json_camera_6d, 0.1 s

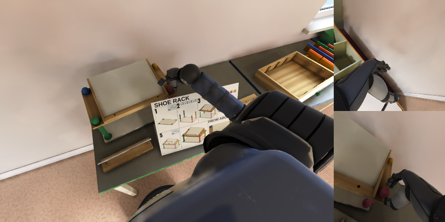R 24 -126 740, -4 45 89, -35 -84 41, 31, tips 14 24 124, 24 70 125, 6 70 125, -10 42 56, -22 42 51. L -637 354 314, -53 12 84, 63 72 30, 78, tips 15 -1 124, 21 -93 126, 4 -93 125, -12 -94 122, -28 -95 107. Base. Head -40 56. Camera 766, 0 -55 -83
{"right": {"position": [0.024, -0.126, 0.740], "rotation": [-0.936, 0.293, -0.194, -0.348, -0.842, 0.412], "gripper": 0.031, "thumb": [0.014, 0.024, 0.124], "index": [0.024, 0.070, 0.125], "middle": [0.006, 0.070, 0.125], "ring": [-0.010, 0.042, 0.056], "little": [-0.022, 0.042, 0.051]}, "left": {"position": [-0.637, 0.354, 0.314], "rotation": [0.570, -0.686, 0.452, 0.630, 0.719, 0.296], "gripper": 0.078, "thumb": [0.015, -0.001, 0.124], "index": [0.021, -0.093, 0.126], "middle": [0.004, -0.093, 0.125], "ring": [-0.012, -0.094, 0.122], "little": [-0.028, -0.095, 0.107]}, "base": [0.000, 0.000, 0.000], "head": [-0.700, 0.985]}

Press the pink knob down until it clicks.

{"right": {"position": [0.025, -0.127, 0.737], "rotation": [-0.936, 0.293, -0.193, -0.348, -0.842, 0.412], "gripper": 0.032, "thumb": [0.014, 0.023, 0.124], "index": [0.024, 0.071, 0.125], "middle": [0.006, 0.071, 0.125], "ring": [-0.010, 0.042, 0.058], "little": [-0.022, 0.040, 0.055]}, "left": {"position": [-0.637, 0.354, 0.314], "rotation": [0.570, -0.686, 0.452, 0.630, 0.718, 0.296], "gripper": 0.077, "thumb": [0.015, -0.001, 0.124], "index": [0.021, -0.093, 0.126], "middle": [0.004, -0.093, 0.125], "ring": [-0.012, -0.093, 0.121], "little": [-0.028, -0.095, 0.107]}, "base": [0.000, 0.000, 0.000], "head": [-0.699, 0.985]}
